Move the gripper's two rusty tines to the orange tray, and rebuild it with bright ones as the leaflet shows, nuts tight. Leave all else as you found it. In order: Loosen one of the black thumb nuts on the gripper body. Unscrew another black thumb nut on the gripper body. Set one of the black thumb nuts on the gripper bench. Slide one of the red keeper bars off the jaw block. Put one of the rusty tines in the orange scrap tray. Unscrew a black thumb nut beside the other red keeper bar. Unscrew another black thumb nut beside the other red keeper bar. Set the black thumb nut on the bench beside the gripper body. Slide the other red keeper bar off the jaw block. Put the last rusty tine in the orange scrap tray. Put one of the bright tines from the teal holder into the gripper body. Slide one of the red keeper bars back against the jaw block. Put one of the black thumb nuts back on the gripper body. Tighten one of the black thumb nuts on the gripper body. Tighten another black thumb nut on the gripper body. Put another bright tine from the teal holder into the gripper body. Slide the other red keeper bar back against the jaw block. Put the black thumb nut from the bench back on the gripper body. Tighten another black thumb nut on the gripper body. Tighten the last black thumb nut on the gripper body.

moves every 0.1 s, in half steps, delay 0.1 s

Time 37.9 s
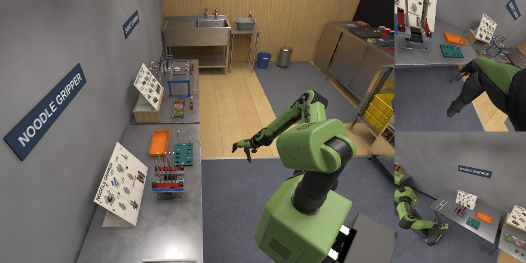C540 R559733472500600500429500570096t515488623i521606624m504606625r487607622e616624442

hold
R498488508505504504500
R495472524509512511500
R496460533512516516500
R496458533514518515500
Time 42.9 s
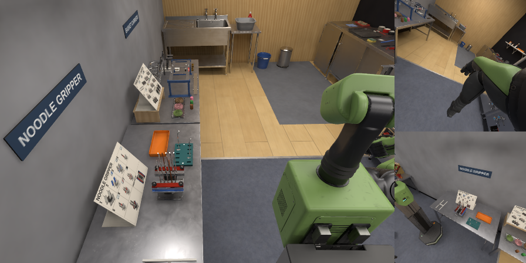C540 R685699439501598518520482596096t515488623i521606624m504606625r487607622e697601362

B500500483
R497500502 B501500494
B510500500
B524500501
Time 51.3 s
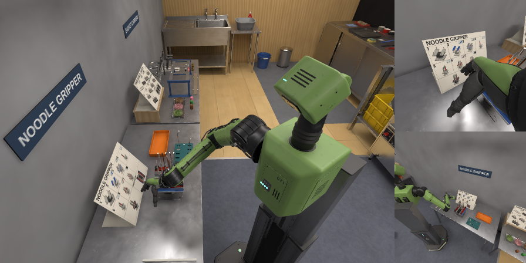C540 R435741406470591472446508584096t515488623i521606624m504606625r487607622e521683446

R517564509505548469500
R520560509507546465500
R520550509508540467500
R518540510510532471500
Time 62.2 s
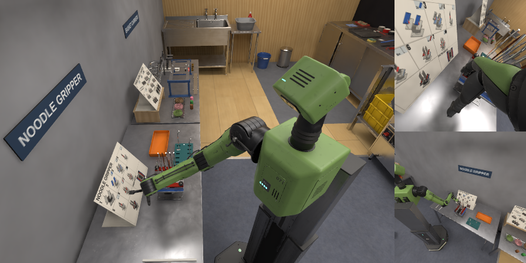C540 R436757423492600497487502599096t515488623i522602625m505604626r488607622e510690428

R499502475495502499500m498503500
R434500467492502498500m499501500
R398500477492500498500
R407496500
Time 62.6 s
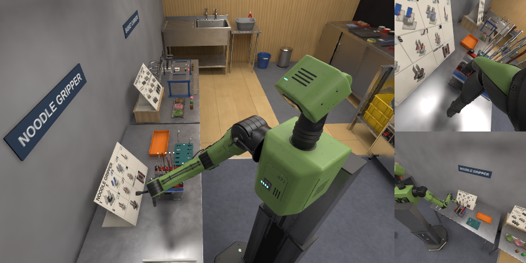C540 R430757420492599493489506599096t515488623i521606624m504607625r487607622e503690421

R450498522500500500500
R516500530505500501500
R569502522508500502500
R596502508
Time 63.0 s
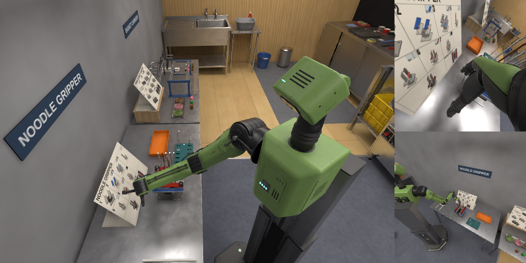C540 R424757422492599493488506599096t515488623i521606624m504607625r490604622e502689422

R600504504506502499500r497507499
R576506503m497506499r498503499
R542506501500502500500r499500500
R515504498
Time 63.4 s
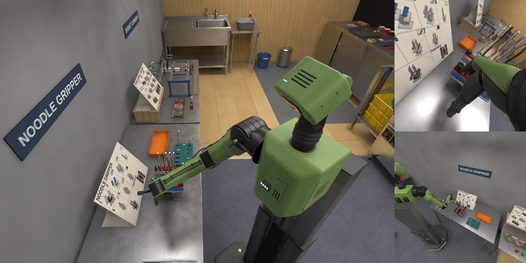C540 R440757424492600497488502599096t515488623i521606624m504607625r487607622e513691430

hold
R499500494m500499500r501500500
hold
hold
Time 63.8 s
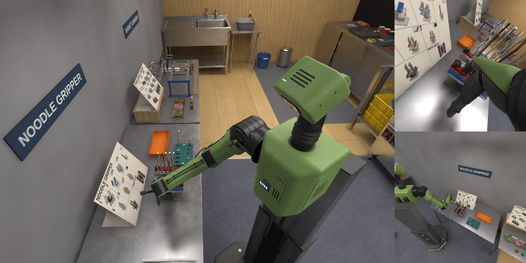C540 R441757423492600497489502599096t515488623i521606624m504607625r487607622e514691430

hold
R526496485498500501500
R553490468495500503500
R584494464492500502500
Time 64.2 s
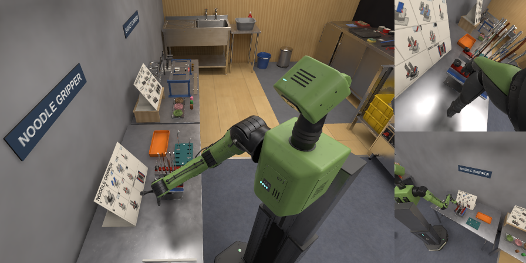C540 R444757421492600496489503599096t515488623i521606624m504606625r488607622e518692432

R599500471492500502500
R610506481492502498500
R606508491493502497500
R591508504
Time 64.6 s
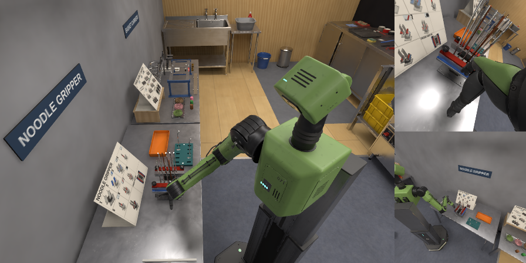C540 R467757416491599490489509599096t515488623i521606624m504606625r488607622e533691438

R574506514498500497500
R551504519502500496500
R531502517502500496500
R514500508
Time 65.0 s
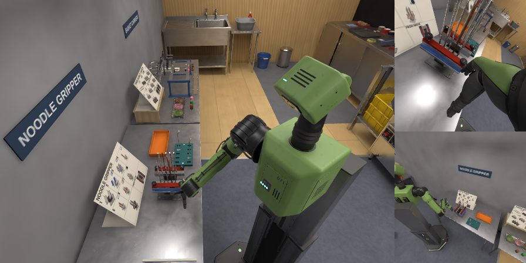C540 R478757419493599490490509599096t515488623i521606624m504606625r488607622e540688443

R504500502
hold
hold
hold
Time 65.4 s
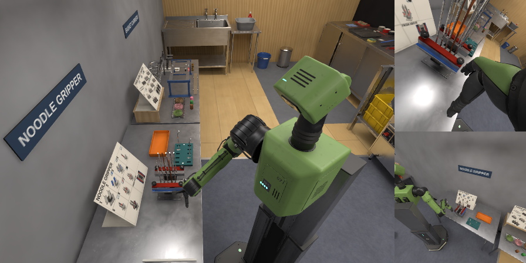C540 R479757419493599491489509599096t515488623i521606624m504606625r488607622e541688444

R468502501503498501500
R436502501505498501500
R417502498
R422502498504500500500
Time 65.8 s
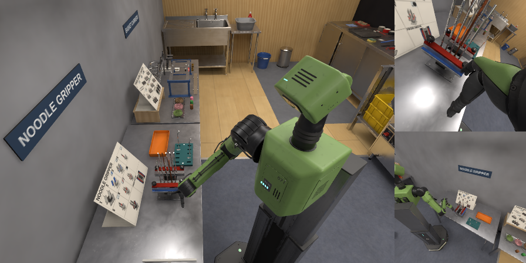C540 R467758420493600493489506599096t515488623i521606624m504606625r488607622e533690440

R439500511505500501500
R464500526505500501500
R516500528
R566498521
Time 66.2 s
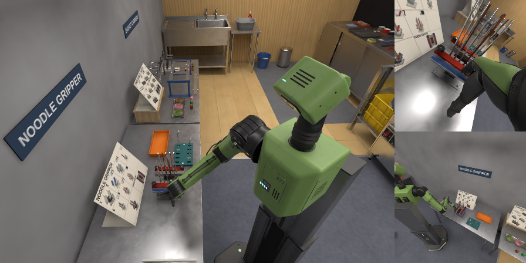C540 R463758423492600496488503599096t515488623i521606624m504606625r492604622e528690439

R595498516
R601500514497502499500r496507498
R562502496495504499500m497508499r497504499
R505502476495504499500m498504499r499501500
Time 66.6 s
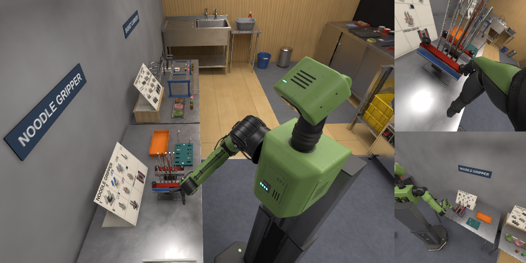C540 R478757423492599494488506599096t515488623i521606624m505606625r487607621e539686446

R436502466497502499500m499501500
R400504476502500499500
R410504498504500500500
R449502521507500500500
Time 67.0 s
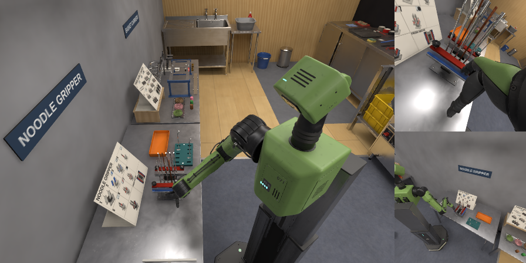C540 R462758420493600495489504599096t515488623i521606624m504607625r487607622e529691438

R516500530
R570498524
R598496516498500501500
R600500512497502499500r497508498
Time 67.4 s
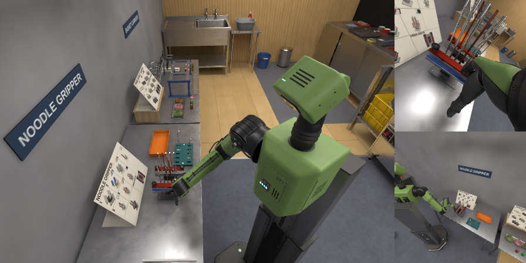C540 R472757424492600495487503599096t515488623i523603625m506600626r488606622e534687443

R561502497496504498500m497508499r498504499
R505504476495504499500m499504499r499501500
R436502466497502499500m500501500r499500500
R400504476502500499500r500499500
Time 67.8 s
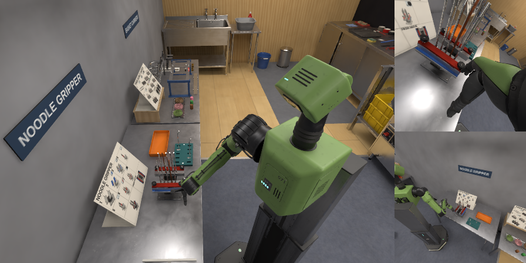C540 R473757421492599493489506599096t515488623i521606624m504607625r487608622e536689442

R408502499504500500500m500499500
R449502521505500501500
R517500529
R570498524
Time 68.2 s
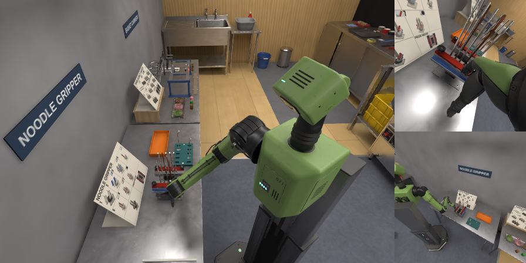C540 R461758423492600496489503599096t515488623i521606624m504606625r488606622e528690439

R598496516
R599498514496502498500r497508498
R561502497m497509499r498504499
R503502477495502499500m498504499r499501500
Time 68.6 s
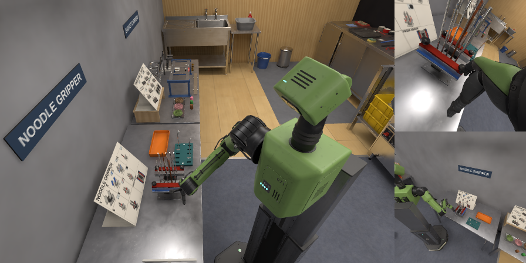C540 R478757424493600495488504599096t515488623i521605624m504606625r488607621e539686446

R436502466m499501500
R400504476502500499500r500499500
R410504498506500499500m500499500
R449502521507500500500
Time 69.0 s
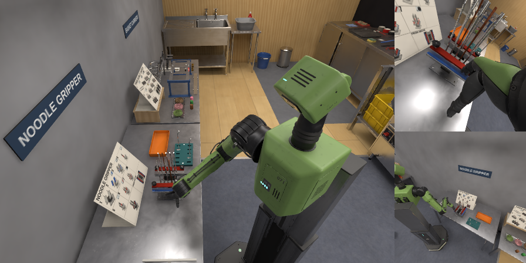C540 R461758421493600496489504599096t515488623i521606624m504606625r487607622e529691438

R516500530
R568498525
R598496516498500501500
R600498512497502499500r497509498
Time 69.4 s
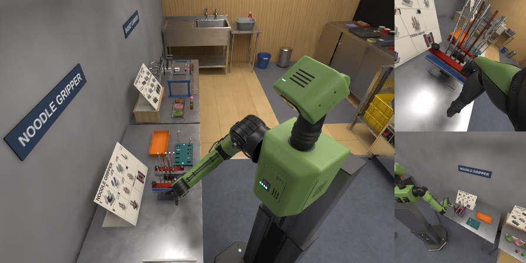C540 R472757424492600496487503599096t515488623i523603625m506600626r488605622e534687443

R561502497495504499500m496509499r498505499
R505504476495504499500m499504500r500501500
R437502468m500501500
R400504476502500499500
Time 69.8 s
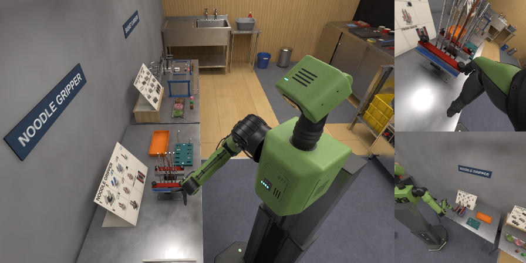C540 R473757421492599493489506599096t515488623i521606624m504607625r487607621e536689442

R407502497504500500500m500499500
R449502521507500500500
R516500530
R571498525
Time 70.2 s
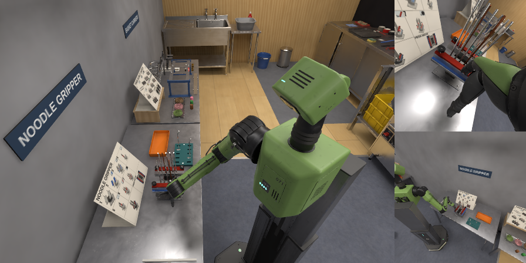C540 R461758423493600497489502599096t515488623i521606624m504607625r488607622e528690439

R598496516498500501500
R600498512497502499500r496508498
R561502497496504498500m497508499r497505499
R505504476493502497500m498504499r499501500
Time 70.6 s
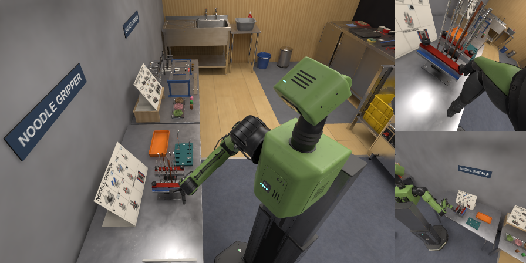C540 R477757424492600494489505599096t515488623i521606624m505606625r487608621e539686446

R438504467497502499500m499501500
R400504476502500499500
R407502497505500501500
R449500521505500501500
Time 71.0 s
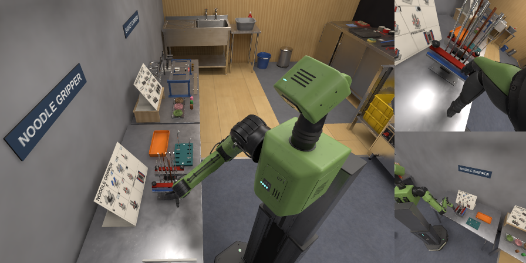C540 R462758420493600495489504599096t515488623i521606624m504607625r487607622e529691438

R517500529
R570498524
R604496510496500500500
R612498505495502499500r495508498
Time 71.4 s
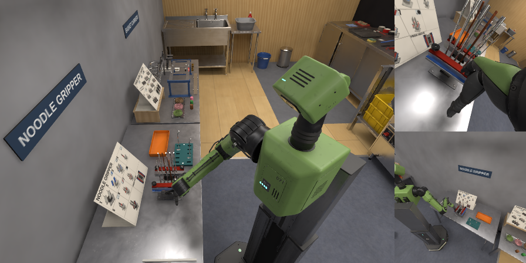C540 R473757423492600495487504599096t515488623i522604625m506603626r488606622e534687443

R582502505m497507499
R535502500m499502500
Rr500499500
hold
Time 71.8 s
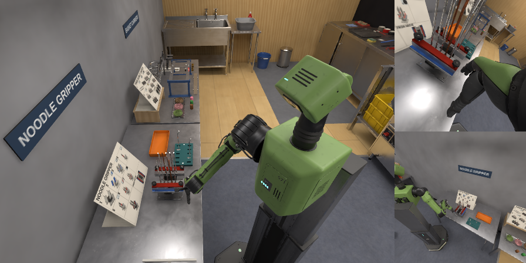C540 R481757424492599493489506599096t515488623i521606624m504607626r487607621e541685447

R497500495500500500500
hold
R482500492
R446500479
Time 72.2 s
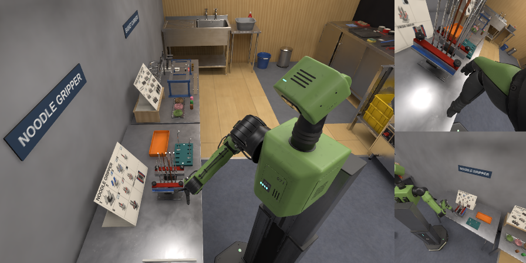C540 R478757423492599493489506599096t515488623i521606624m503607626r487607621e540686446

R418500472502500499500
R414500477
R428502496504500500500
R448502522505500501500
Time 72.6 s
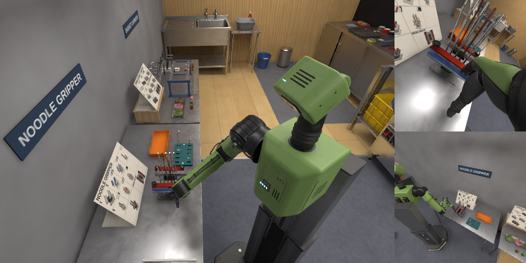C540 R463757419493600494489505599096t515488623i521606624m503607626r487607621e529691438

R489500532507500503500
R544500527
R585498517498500501500
R604498515r497505499
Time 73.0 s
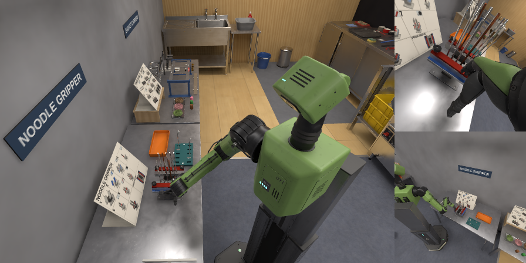C540 R467757423491600496487503599096t515488623i521606624m507603626r490600623e533688442

R585500506496502498500m497503499r497509498
R536504486493504497500i498502499m497508498r499502499
R470502469i499504499m500501499
R412502469500502500500r500499500
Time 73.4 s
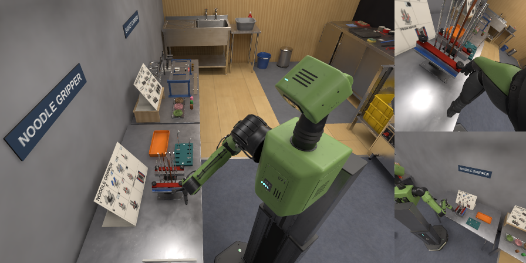C540 R475757422492599493489506599096t515488623i521606624m504607625r487607621e537688443

R399504486504500500500
R424502510507498500500
R484500528i500501500
R547498528
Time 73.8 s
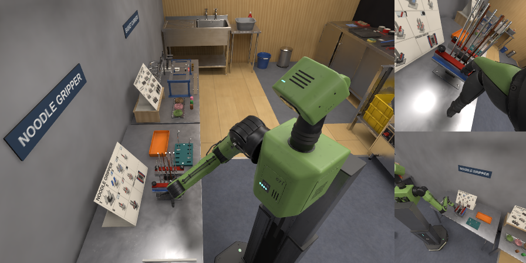C540 R460757422493600497488503599096t515488623i521605625m504606625r487607621e528690438

R587498521
R605498517497502499500r497503500
R583500507496504498500r497508499
R534502487493504497500m497508500r499502500
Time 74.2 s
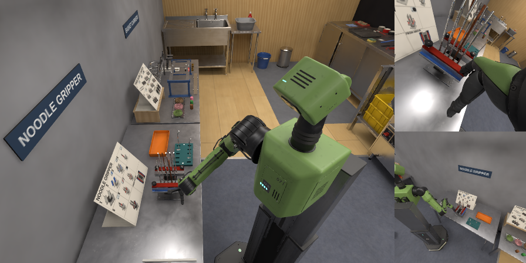C540 R477756424492600495488504599096t515488623i522603625m505605625r488607622e539685446

R467502468m499502500
R412502469500502500500r500499500
R400504485504500500500m500499500
R424502510507500500500
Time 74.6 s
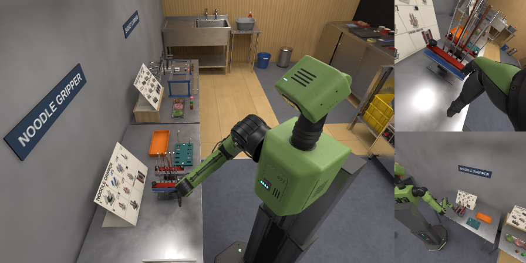C540 R462757420493600495489504599096t515488623i521606624m504607625r487607622e530690439

R482502529
R545500529
R587496521
R605496517497500499500r497504499
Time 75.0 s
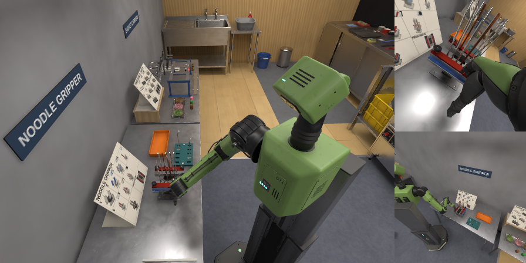C540 R469756423491600496487503599096t515488623i521606624m508599626r489603623e532688442

R585500506496502498500m497504499r497508498
R536504486493504497500m497508499r499502499
R470502469i499504499m499502500r499500500
R412502469500502500500i500501500
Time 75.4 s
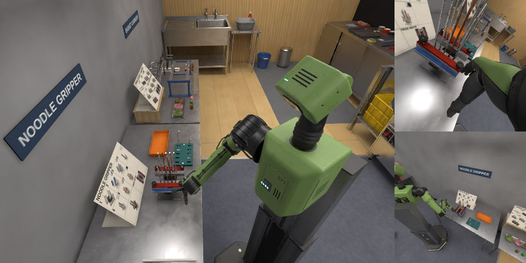C540 R473756421492599493489506599096t515488623i521606624m504607625r487607621e537687444

R399504486504500500500m500499500
R423502511507500500500
R482500529
R547500528
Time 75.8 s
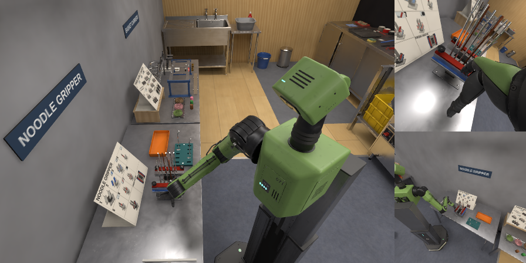C540 R460757422492600497489502599096t515488623i521606624m504606625r487607622e527690438

R588498520
R607498516499502498500r497503499
R585500506496504498500r497509498
R536502486493504497500m497508499r499502499
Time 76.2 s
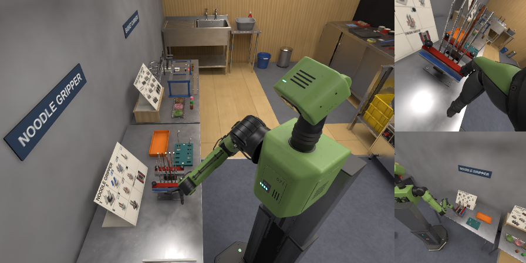C540 R477756424492600496488503599096t515488623i522603625m504605626r489607621e538685446

R468502470495502499500i498503499m500502500r499500500
R412502469500500500500i500501500
R399504486504500500500m500499500
R424504510507500500500m500499500
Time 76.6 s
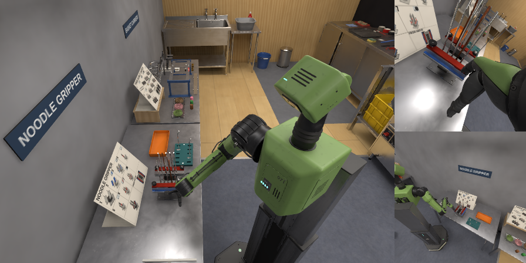C540 R464757420493600495489505599096t515488623i521605624m504607625r488607621e530690439

R481502527
R547498528
R588496520
R605498517497502499500r497503499
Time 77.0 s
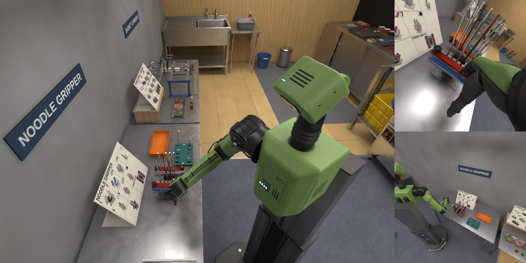C540 R467756423491600496487503599096t515488623i521605625m506603626r492601623e533688443

R585500506496504498500r497508498
R533502485495504499500m498506499r498502500
R466502469r499500500
R410502470
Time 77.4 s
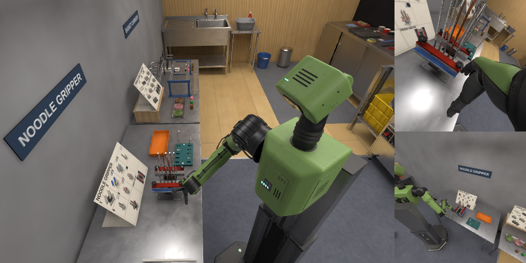C540 R473756421492599493489506599096t515488623i521605625m504607625r487607621e537687444

R400502485504500500500
R426502512507498500500
R482502529
R545500529503500501500
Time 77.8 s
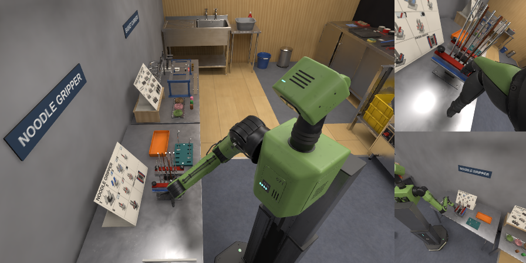C540 R460757422492600497488502599096t515488623i521605625m504607625r488607621e528690439

R591498516498500501500
R613498507495502499500
R601500505m497504500r497507499
R555502502495502499500m498503499r499502500
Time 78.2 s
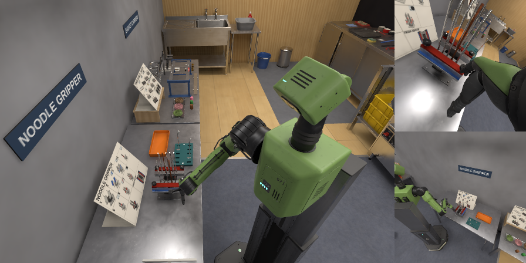C540 R480756424492600494488505599096t515488623i521604625m504607626r487608621e540685447

R515502498
Rr501499500
hold
Rm501500500
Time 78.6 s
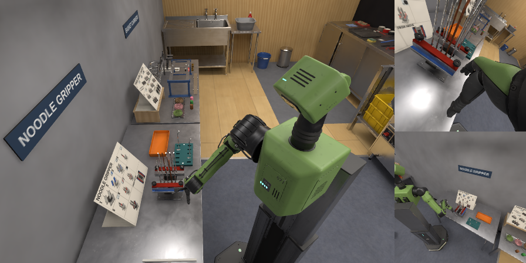C540 R480756424492599493488506599096t515488623i521605625m503606625r488607621e541685447

hold
R503498501
hold
hold
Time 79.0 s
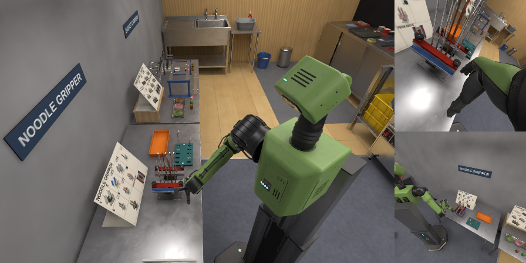C540 R481756424492599493489506599096t515488623i521605625m504606625r488607621e541685447

hold
hold
hold
Ri499501499m500493501r500498500
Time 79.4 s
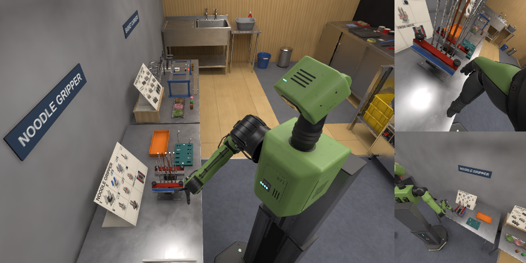C540 R481756424492599493488506599096t515488623i521605625m504606625r488607621e541685447

Ri497501499m500467495r499480501
Ri495502499m501444473r500449488
Ri495503499m502449456r502438458
Rm504472460r503457449
